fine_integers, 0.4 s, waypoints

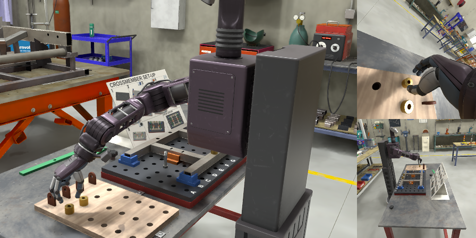R 409 200 52, 1 0 -100, 49 87 0, 33, tips 13 17 104, 20 62 106, 5 62 105, -8 34 55, -18 33 50. Base. Camera -338 837 588, 50 -81 -31, -84 -54 3
40920,20031,5240,7970,30325,-13,3315,1268,1653,10432,1969,6237,10555,536,6217,10531,-836,3396,5504,-1790,3289,4983,0,0,0

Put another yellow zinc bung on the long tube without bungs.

41134,19960,2669,8029,30354,2,3342,1298,1599,10434,1967,6246,10554,534,6222,10528,-841,3401,5503,-1767,3282,4987,-21,-1,-5
